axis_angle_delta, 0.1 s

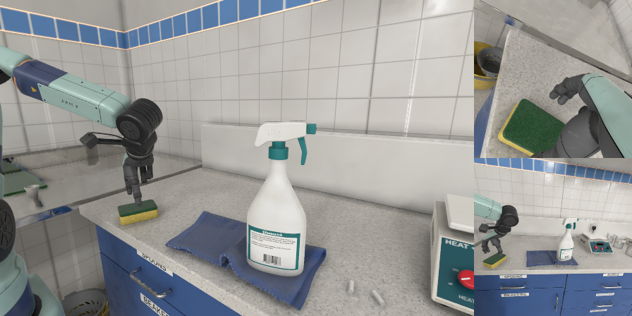R 33 317 955, 0 0 -100, -92 38 0, 80, tips 15 0 125, 24 94 126, 6 94 125, -10 40 66, -21 39 59. Camera 634 -13 1202, -59 77 -23, 80 61 -1

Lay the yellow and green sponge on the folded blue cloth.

position: 0.1 0.0 -1.3; gripper: 7.5; thumb: 0.0 0.3 0.0; index: 0.0 -0.1 0.0; middle: 0.0 -0.2 0.0; ring: 0.0 0.0 0.0; little: 0.0 0.0 0.0
